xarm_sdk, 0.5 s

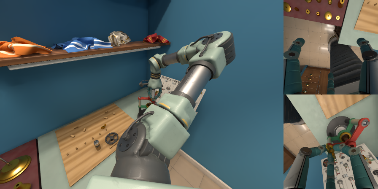R 10 -656 254, 0 0 -100, -11 -99 0, 16, tips 0 -16 145, 14 8 146, -13 7 145. L 451 -29 325, 0 0 -100, 0 -100 0, 142, tips 0 82 147, 71 -41 147, -71 -41 147. Base. Head -84 32. Camera 33 -92 634, 9 -84 -53, -99 -10 0
right.set_servo_cartesian([9.7, -656.0, 254.1, -179.9, -0.2, -6.4])
right.set_gripper_position(93)
right.move_thumb(0.0, -16.3, 145.1)
right.move_index(14.4, 8.1, 145.6)
right.move_middle(-12.7, 6.9, 144.6)
left.set_servo_cartesian([451.3, -28.6, 325.2, -179.9, 0.2, 0.1])
left.set_gripper_position(850)
left.move_thumb(0.0, 82.0, 146.6)
left.move_index(71.1, -41.0, 146.5)
left.move_middle(-71.1, -41.0, 146.5)
base.move(0.0, 0.0, 0.0)
head.move(-84.0, 32.1)

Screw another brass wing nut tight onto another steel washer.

right.set_servo_cartesian([-9.7, -658.7, 243.2, -179.9, -0.1, 1.1])
right.set_gripper_position(4)
right.move_thumb(0.0, -7.7, 141.0)
right.move_index(2.1, -0.5, 138.5)
right.move_middle(-2.9, 2.7, 139.6)
left.set_servo_cartesian([451.5, -29.0, 325.0, -179.9, 0.1, 0.1])
base.move(0.1, 0.0, 0.0)
